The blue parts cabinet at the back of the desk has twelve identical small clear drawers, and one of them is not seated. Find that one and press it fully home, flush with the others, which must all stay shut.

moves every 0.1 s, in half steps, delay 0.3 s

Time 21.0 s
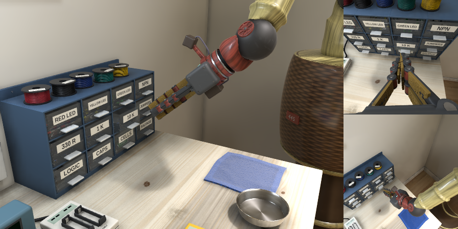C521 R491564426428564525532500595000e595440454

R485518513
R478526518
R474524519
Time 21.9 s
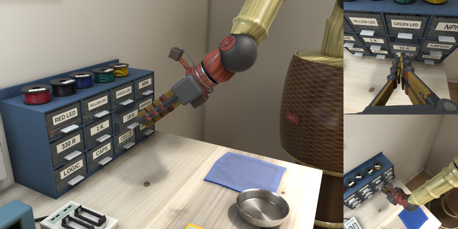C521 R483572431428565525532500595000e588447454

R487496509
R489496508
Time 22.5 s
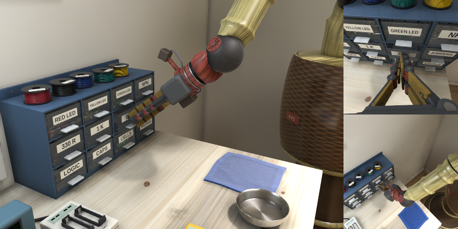C521 R477573434428565525532500595000e585449455

R493496507
R495496506
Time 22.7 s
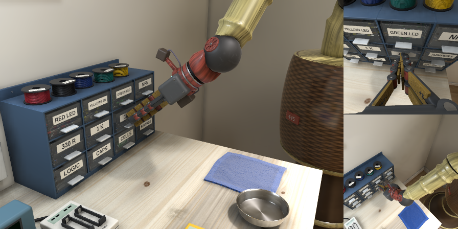C521 R476573434428565525532500595000e584449456

R496496505
R496496505
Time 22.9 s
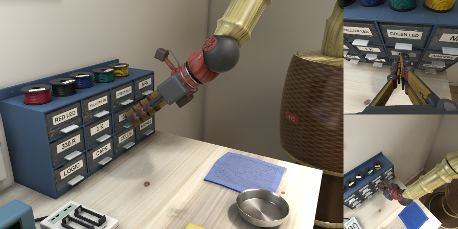C521 R475573435428565525532500595000e584449456

R495496506
R495496506
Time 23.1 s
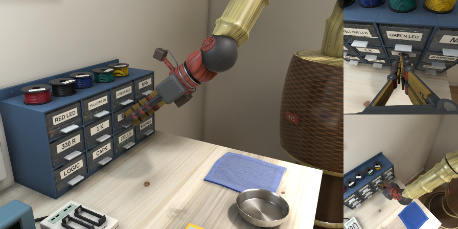C521 R474573435428565525532500595000e584449456

hold
R493496505
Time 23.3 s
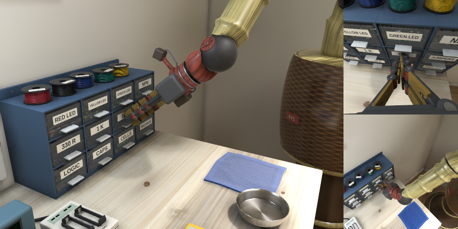C521 R474573435428565525532500595000e583449456

hold
hold
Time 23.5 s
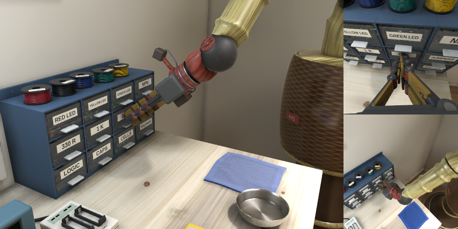C521 R474573435428565525532500595000e583449456

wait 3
R509494499498500501540
R526492489498500501540
R551486476500500500540
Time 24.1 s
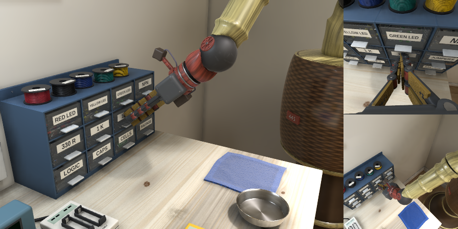C521 R474573435428565525532500595000e583449456

R567476467501500502540
R575464464500500500540
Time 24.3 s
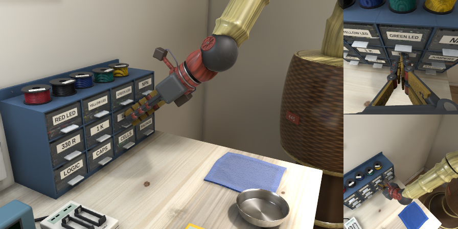C521 R475573435428565525532500595000e584449456

R574458467500500500540
R561456471500500500540
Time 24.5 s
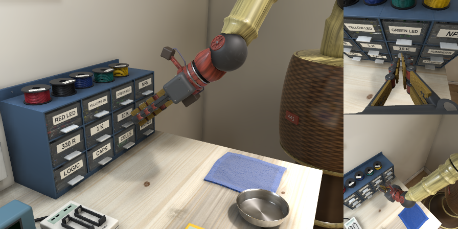C521 R481571432428564525532500595008e587447455

R548462478500500497540
R533468484500500497540
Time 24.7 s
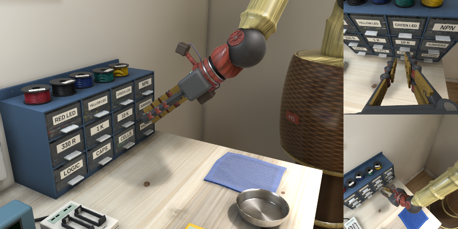C521 R489567427427564524532501595026e592444454

R523476491500502500540
R512486496500500500540
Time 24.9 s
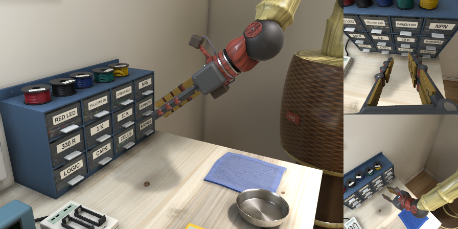C521 R495563424427564524532501595043e596440454

R506494501500500500540
R502496503500500500540
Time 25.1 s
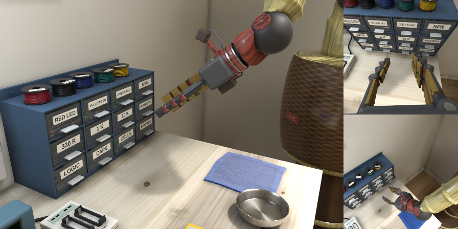C521 R498560423427564525532500595061e599437454

R501496502500500500540
R501496502500500500539
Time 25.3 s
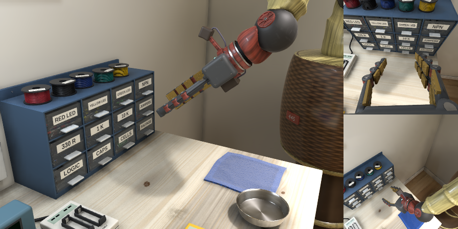C521 R499559422427564525532500595079e600436454

hold
hold
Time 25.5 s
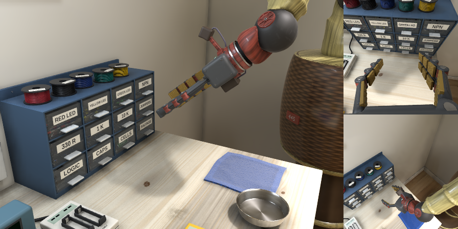C521 R499559422427564525532500595097e600436454

hold
hold
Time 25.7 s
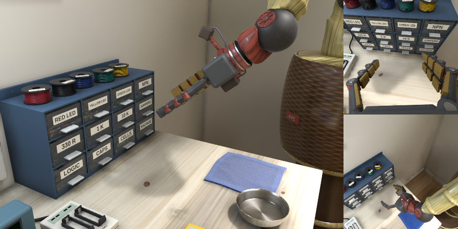C521 R499559422427564525532500595114e600436454

hold
hold
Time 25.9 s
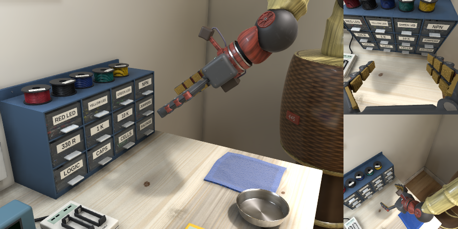C521 R499559422427564525532500595131e600436454

hold
hold
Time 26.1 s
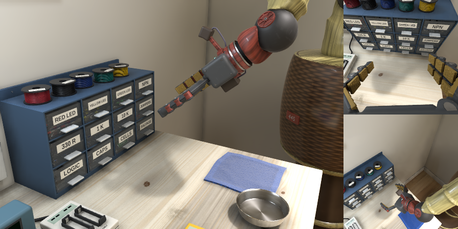C521 R499559422427564525532500595132e600436454

hold
hold
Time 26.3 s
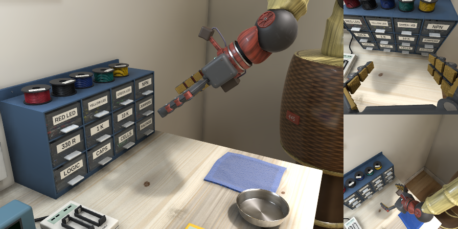C521 R499559422427564525532500595132e600436454

hold
hold
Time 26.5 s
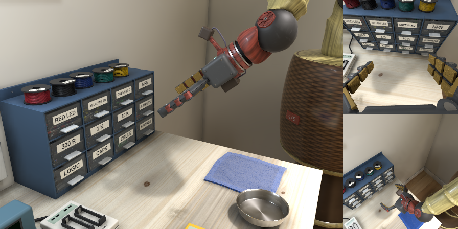C521 R499559422427564525532500595132e600436454

hold
hold
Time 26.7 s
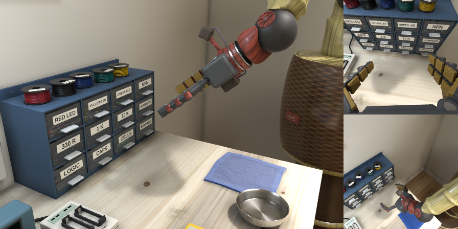C521 R499559422427564525532500595132e600436454

done
